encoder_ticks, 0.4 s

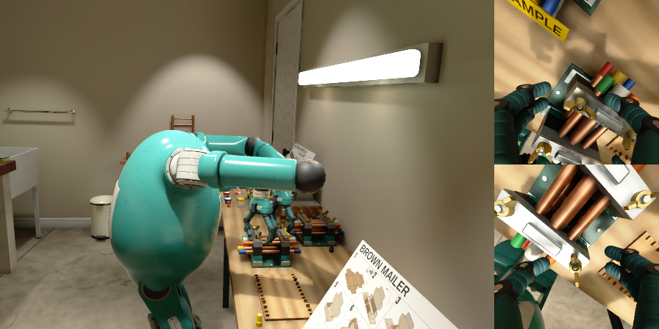R joints 90 52 -82 136 83 -80 157, 278 -95 106, -1 1 -100, 59 -81 -1, 69, tips 0 -42 143, 12 43 145, -12 44 145. L joints 93 34 -79 104 -94 82 23, 393 -4 104, 1 -2 -100, 41 -91 2, 68, tips 0 43 142, 12 -39 144, -12 -44 145. Torso joints 477. Base. Camera -98 -1307 607, 25 95 -19, 97 -25 3
3071,2639,1115,3597,2992,1133,3836,69,0,-42,143,12,43,145,-12,44,145,3101,2440,1149,3227,976,2981,2307,68,0,43,142,12,-39,144,-12,-44,145,477,0,0,2048

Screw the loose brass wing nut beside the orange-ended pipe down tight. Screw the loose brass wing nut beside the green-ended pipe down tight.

3064,2661,1126,3586,3010,1146,3800,74,0,-46,146,12,45,146,-12,45,146,3095,2463,1154,3255,967,2970,2311,75,0,47,145,12,-45,147,-12,-45,147,477,0,0,2048
